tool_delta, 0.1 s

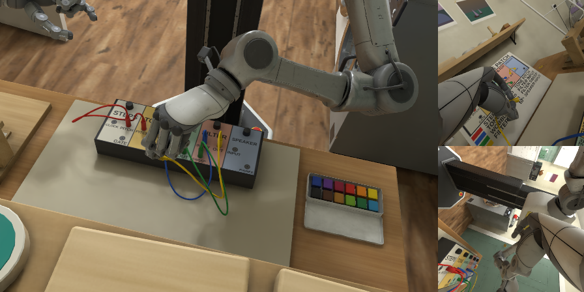R -236 495 685, 84 35 -41, 44 -1 90, 39, tips 13 13 128, 16 89 130, 6 47 80, -11 44 72. L -49 548 404, -30 90 -33, 65 44 62, 0, tips 18 -40 122, 20 -59 124, 7 -49 68, -11 -46 60. Base. Camera 1466, 7 78 62, 100 -10 0

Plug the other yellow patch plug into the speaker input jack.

R500500500500500500500 L495512484505494516501t501487494i502511494m500500500r500501500
